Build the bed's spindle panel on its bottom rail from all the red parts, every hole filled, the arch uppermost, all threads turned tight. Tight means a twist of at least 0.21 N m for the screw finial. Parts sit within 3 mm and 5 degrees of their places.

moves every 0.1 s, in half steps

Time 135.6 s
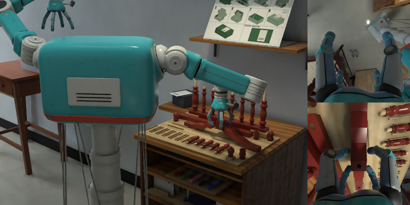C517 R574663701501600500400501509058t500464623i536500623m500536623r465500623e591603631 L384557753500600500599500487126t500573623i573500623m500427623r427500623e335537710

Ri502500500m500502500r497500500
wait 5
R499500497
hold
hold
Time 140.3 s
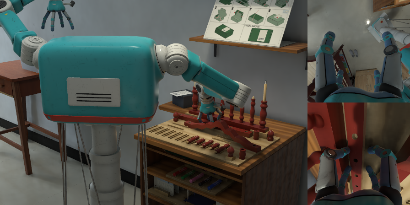C517 R569674736519595523402520497058t500464623i536500623m500536623r465500623e582615655 L384557753500600500599500487126t500573623i573500623m500427623r427500623e335537710

R508500508490500509500
R501502503490500509500r501500500
R499504497490500509500r499500500
R498506495490500509500r498500500
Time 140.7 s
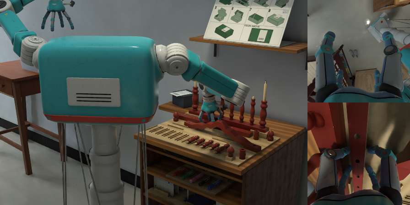C517 R569674737514598517401515495058t500465623i536500623m500536623r467500623e581614658 L384557753500600500599500487126t500573623i573500623m500427623r427500623e335537710

R496506494492500508500r498500501
Rr499500501
R497498497
hold
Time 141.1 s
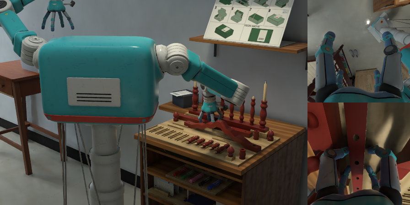C517 R569676736509599513401510494058t500464623i536500623m500536623r464500624e581614658 L384557754500600500599500487126t500573623i573500623m500427623r427500623e335537710

hold
hold
Ri495500500m500495500
hold
Ri495500500m500495500
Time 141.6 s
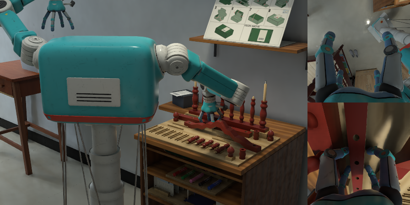C517 R568676736509599513401510495055t500464623i532500623m500532623r464500624e581615658 L384557754500600500599500487126t500573623i573500623m500427623r427500623e335537710

Ri495500500m500495500
Ri495500500m500495500
Ri495500500m500495500
Ri495500500m500495500
Ri495500500m500495500
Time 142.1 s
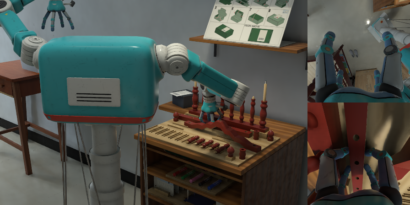C517 R568676736509599513401510495049t500464623i526500624m500526624r464500624e581615658 L384557754500600500599500487126t500573623i573500623m500427623r427500623e335537710

Rt500504499i495500498m500495498r506500498
Rt500514496i483500493m500482493r520500494
Rt500524491i471500484m500471484r533500486
Rt500526489i467500480m500467480r536500482
R500490500r534500484
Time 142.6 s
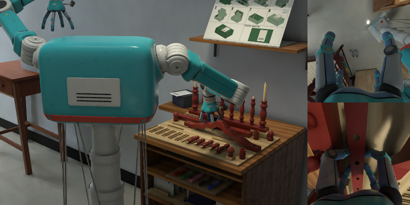C517 R568676736509599513401510494044t500468622i524500623m500524623r467500622e581615658 L384557754500600500599500487126t500573623i573500623m500427623r427500623e335537710

R500474500t500523490m500467479
R500454500500500500500
R501438498i467500479
R501436498
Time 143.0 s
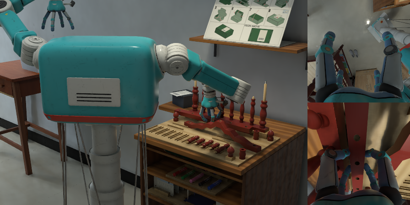C517 R569668736510599513401510494042t500468622i524500623m500524623r468500622e583611659 L384557754500600500599500487126t500573623i573500623m500427623r427500623e335537710

R501450498
R500466500
R498482499
hold
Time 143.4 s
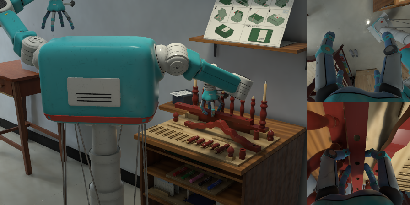C517 R569660736509599513401510494042t500468622i524500623m500524623r468500622e584608659 L384557754500600500599500487126t500573623i573500623m500427623r427500623e335537710

hold
R501474498
R503448499499500502500e505486504
R503422499497502501500
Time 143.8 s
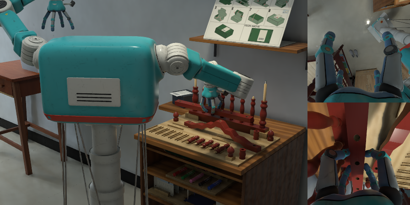C517 R569655736509599513401510494042t500469622i524500623m500524623r468500622e585607659 L384557754500600500599500487126t500573623i573500623m500427623r427500623e335537710

R503410499497502501500
R504398500499500502500
R504394500498500504500
R503394499e515436517
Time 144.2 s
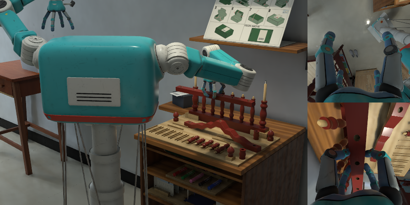C517 R570635736507599511400508495042t500469622i524500623m500524623r468500622e587598662 L384557754500600500599500487126t500573623i573500623m500427623r427500623e335537710

R504394500497500501500e519412512
R507394499497502501500e516406509
R512400498497502503500e510414506
R528420501t500522491i467501478m501467478r533501485e507434499
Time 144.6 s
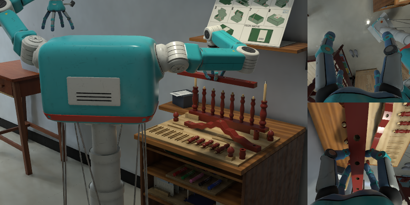C517 R571616736507599510400507495042t500469622i524500623m500524623r468500622e591579664 L384557754500600500599500487126t500573623i573500623m500427623r427500623e335536710

R549444503i467501478m501467478r532501485e505460493
R560470506i467501478m501467478r532501485e504480491
R563490505i467501478m501467478r532501485
R552496504i467501478m501467478r532501485
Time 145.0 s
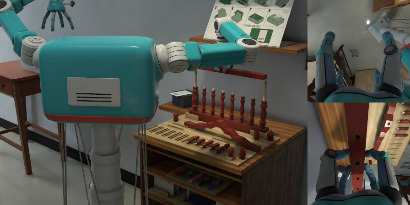C517 R581607737506599509400506495042t500469622i524500623m500524623r468500622e591573663 L384557754500600500599500487126t500573623i573500623m500427623r427500623e335537710

R540498502i467501478m501467478r532501485
R522498500i467501478m501467478r532502485
Ri467501478m501467478r532502485
R499496497i467502478m502467478r532502485
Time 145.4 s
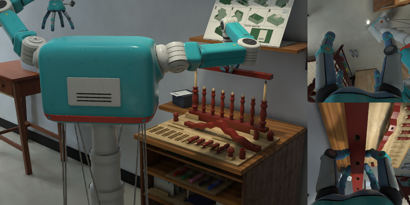C517 R589607737506599509400506495042t500469622i524500623m500524623r468500622e592573663 L384557754500600500599500487126t500573623i573500623m500427623r427500623e335537710

Ri467502478m502467478r532502485
Ri467502478m502467478r532502485
Ri466502479m502467478r532502486
R498498499i466502479m502467478r532502486
R498502499499500502500i466502478m502467478r532502486
R498506499i466502478m502467478r532502486
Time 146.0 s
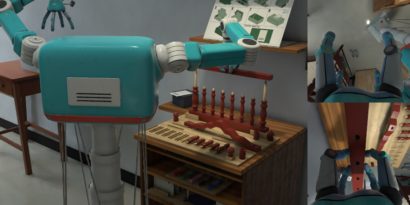C517 R588608737505600508400506495042t500469622i524500623m500524623r468500622e592573663 L384557754500600500599500487126t500573623i573500623m500427623r427500623e335537710

R498508499i466502478m502467478r532502486
R498508499t500522492i466502478m502466478r532502486
R499506497i466502478m502466478r532502486
R499506497i466502478m502466478r532502486
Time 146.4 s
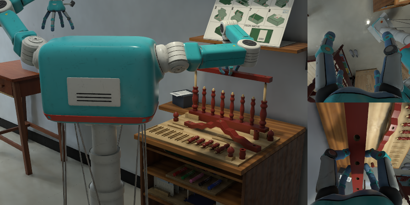C517 R588610738505600508400506495042t500468622i524500623m500524623r468500622e592574663 L384557754500600500599500487126t500573623i573500623m500427623r427500623e335537710

R499504497i466502478m502467478r532502486
R499502497i466502478m502466478r532502486
Rt500522491i466502478m502466478r532503486
Ri466502478m502466477r532503486
Ri466502478m502466477r532503486
Ri466502478m502466477r532503486
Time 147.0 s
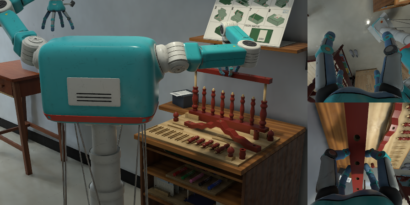C517 R588611738505600508400506495042t500468622i524500623m500524623r468500622e592575663 L384557754500600500599500487126t500573623i573500623m500427623r427500623e335537710

Ri466502477m502466477r532503486
R501498498i466502477m502466477r532503486
R501504498i466502477m502466477r532503486
R501510498i466502477m502466477r532503486
R498518499500498500500i466502477m502466477r532503486
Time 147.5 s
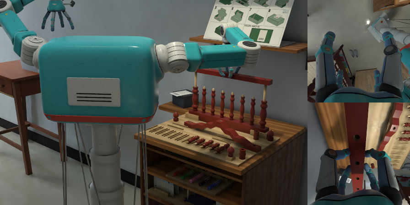C517 R588613738505600508400506495042t500468622i524500623m500524623r468500622e592575662 L384557754500600500599500487126t500573623i573500623m500427623r427500623e335537710

R498524499i466502477m502466477r532503486
R499530497i466502478m502466477r532503487
R499534497i466503477m503466477r532503487
R499536497i466503477m503466477r532503487
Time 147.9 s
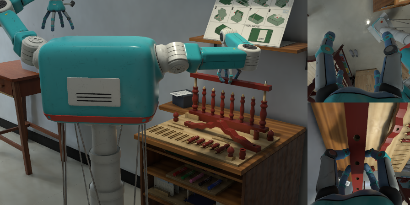C517 R588620738505600508400506494042t500468622i524500623m500524623r468500622e592578662 L384557754500600500599500487126t500573623i573500623m500427623r427500623e335537710

R501536498i466503477m503466476r532503486
R501534498i466503477m503466476r532503486
R501528498i466503477m503466476r532503486
R499516497i466503477m503466477r532503487
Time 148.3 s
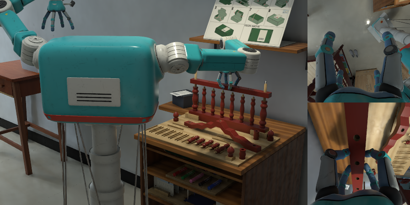C517 R588628738505600508400505494042t500468622i524500623m500524623r468500622e592582661 L384557754500600500599500487126t500573623i573500623m500427623r427500623e335537710

Rt500521492i466503477m503466477r532503487
Ri466503477m503466476r532503486
Ri466503477m503466477r532503487
Ri466503477m503466477r532503487
Ri466503477m503466477r532503487
Ri466503477m503466476r532503486
R499494497i466503477m503466476r532503486
Ri466503476m503466476r532503486
Ri466503476m503466476r532503486
Ri466503477m503466476r531503486
Ri466503477m503466476r531503486
